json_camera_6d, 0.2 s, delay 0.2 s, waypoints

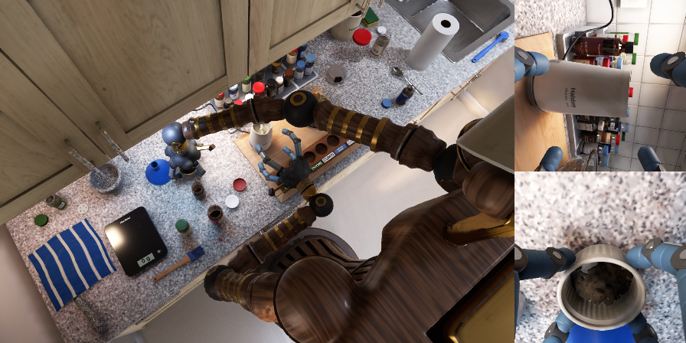R -278 -27 1375, -3 33 94, -60 75 -29, 82, tips 0 -49 178, 50 0 178, 0 52 178, -50 0 178. L 61 -83 1287, -55 -70 45, -65 2 -76, 143, tips 0 82 179, 83 0 179, 0 -81 179, -81 0 179. Base. Camera 1333, 3 -34 -94
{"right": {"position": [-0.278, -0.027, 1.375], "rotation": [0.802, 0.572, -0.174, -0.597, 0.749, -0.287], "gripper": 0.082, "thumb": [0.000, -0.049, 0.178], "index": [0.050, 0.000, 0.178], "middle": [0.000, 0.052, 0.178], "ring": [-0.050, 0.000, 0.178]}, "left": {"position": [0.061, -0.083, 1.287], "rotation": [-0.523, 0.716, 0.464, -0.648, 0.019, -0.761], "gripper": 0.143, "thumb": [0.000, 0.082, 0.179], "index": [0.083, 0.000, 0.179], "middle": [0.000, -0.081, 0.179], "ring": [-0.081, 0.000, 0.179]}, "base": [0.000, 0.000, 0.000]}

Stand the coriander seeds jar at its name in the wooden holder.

{"right": {"position": [-0.278, -0.027, 1.375], "rotation": [0.802, 0.572, -0.174, -0.597, 0.749, -0.287], "gripper": 0.068, "thumb": [0.000, -0.034, 0.174], "index": [0.029, 0.000, 0.172], "middle": [0.000, 0.030, 0.172], "ring": [-0.028, 0.000, 0.172]}, "left": {"position": [-0.019, -0.062, 1.264], "rotation": [-0.413, 0.835, 0.362, -0.773, -0.112, -0.624], "gripper": 0.118, "thumb": [0.000, 0.072, 0.179], "index": [0.064, 0.000, 0.179], "middle": [0.000, -0.062, 0.179], "ring": [-0.062, 0.000, 0.179]}, "base": [0.000, 0.000, 0.000]}
